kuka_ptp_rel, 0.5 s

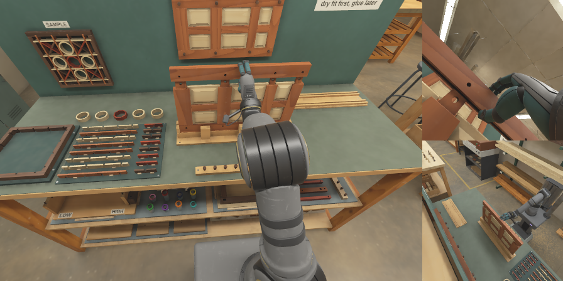R joints -33 24 -38 119 6 -80 13, 607 1 1165, 100 -1 -7, 7 0 100, 39, tips 13 13 105, 20 64 105, 6 64 105. Torso joints 523. Base. Head -5 48. Camera 18 152 1493, 67 -6 -74, -9 -100 0

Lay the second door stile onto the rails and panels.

PTP_REL {A1 0.54, A2 1.58, A3 0.52, A4 0.20, A5 0.62, A6 -1.53, A7 0.54}
GRIP(23.8)
